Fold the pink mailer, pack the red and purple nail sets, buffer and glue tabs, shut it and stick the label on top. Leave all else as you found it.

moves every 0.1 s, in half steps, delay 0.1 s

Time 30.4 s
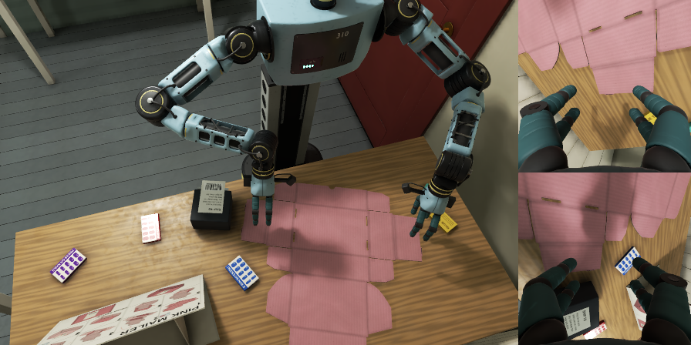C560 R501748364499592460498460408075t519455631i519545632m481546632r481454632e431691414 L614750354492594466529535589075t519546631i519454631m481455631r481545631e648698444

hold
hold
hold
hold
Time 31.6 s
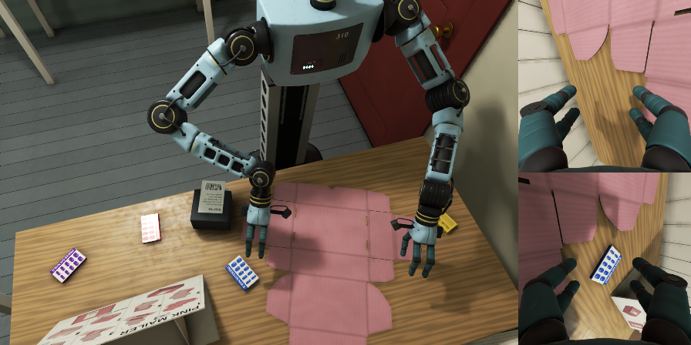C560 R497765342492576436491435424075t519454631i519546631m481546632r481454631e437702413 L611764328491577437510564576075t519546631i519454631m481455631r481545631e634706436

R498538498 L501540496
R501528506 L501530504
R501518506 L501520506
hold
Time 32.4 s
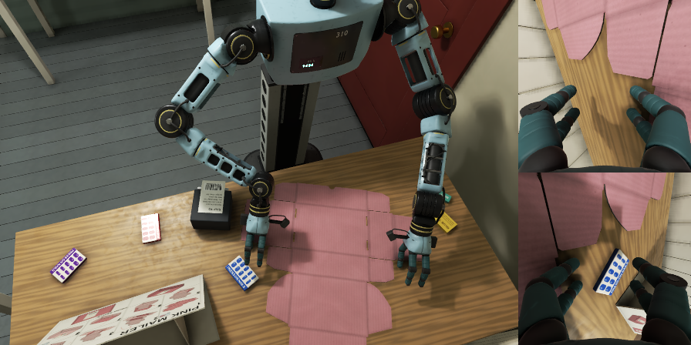C560 R496773339491574434490433426071t519459631i519546631m481546631r481459631e439706413 L611773325492575434510566574071t519542631i519454631m481455631r481541631e627709433

Rt500492499r500492499 Lr500508499
R505508503t500491500r500491499 L501510504t500508500r500509499
R513506511t500491500 L501508514t500509500r500509499
R521506520498498500500t500490500r500490500 L502508526498498500500r500510499
R522506526r500490499 L502508536t500510499
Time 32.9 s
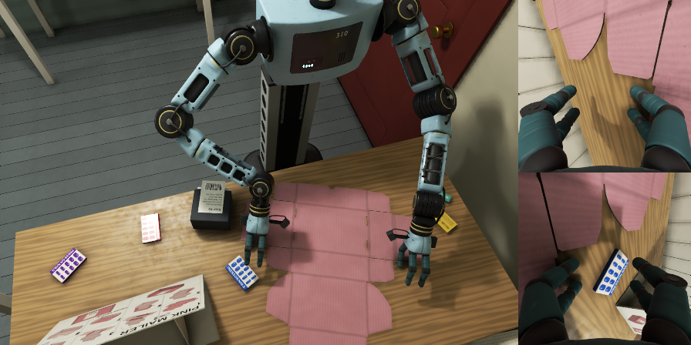C560 R496773340491574434490433426071t518458631i519546631m481546631r481458631e440707413 L611773325492575434510566574071t518542631i519454631m481455631r481542631e628709433

R517506529500496500500t500489499r500489499 L505508548500496500500t500511499r500511499
R511506532500492500500t501488499r500489499e493494504 L505508560500492500500t500511499
R506508534500490500500r500489499 L506508572500490500500t500511499r500511499
R504508538500488500500t501488499r500489499 L506510583500488500500t500511499
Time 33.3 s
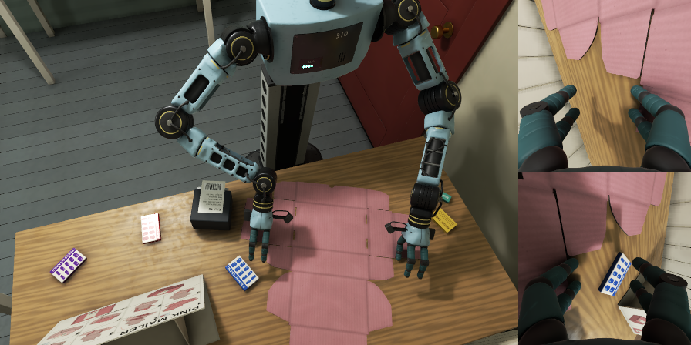C560 R499772343493574433492433427073t518457631i519546631m481546632r481457631e439707414 L611772332493574433508567574073t518543631i519454631m481455631r481544631e635711440

R505508542500488500500r500489499 L508510590500488500500t501511499
R506508544500486500500t500488498 L511510594500486500500r500510499e543510570
R510508543502486502500t500487498r500488499 L513510595500486500500t500511498
R514510544502486502500 L516512597502486500500t500511498
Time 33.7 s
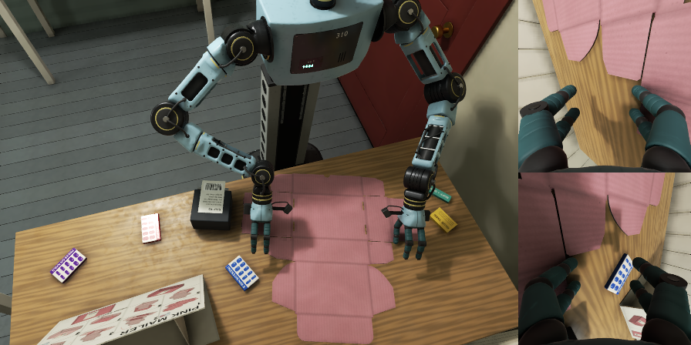C560 R500772349498573432497432427074t519456631i519546631m481546631r481455631e436705416 L612772346498574433502567574074t519545631i519454631m481455631r481545631e643714452

R518510545500486502500 L518512598502486500500
R521510549500486500500 L520512598502486500500r500509500
R526510550500486500500 L524512599500486500500t500510499
R530510551502486500500 L527512601500486500500
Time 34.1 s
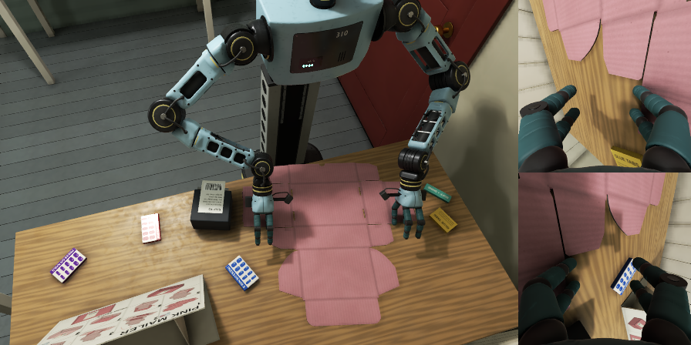C560 R503772356503574432504432427075t519455631i519546631m481546632r481455631e434703418 L615772362504574433496567574075t519546631i519454631m481455631r481546631e649714464

R534510552502486500500 L532512604502486500500r500510499
R538510551500488500500t500489499 L532512604502488500500
R543510554500488500500 L534512605502486500500
R547510555500486500500 L538512606502486498500t499510499e532454569
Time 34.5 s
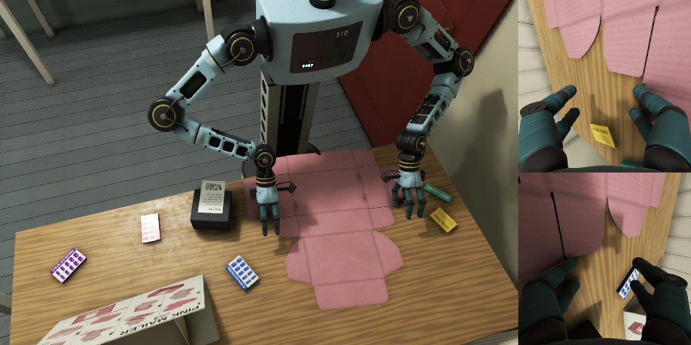C560 R508772364508574433510433427075t519454631i519546631m481546631r481455631e434704419 L619772379508574433490567573076t519546631i519454631m481455631r481545632e655710477

R550510556500486500500 L540512606502486498500r500511498
R552510556500486500500 L543512607502486498500
R551510552500488500500 L541512599500488500500
R545510545500490500500 L536512586500490500500
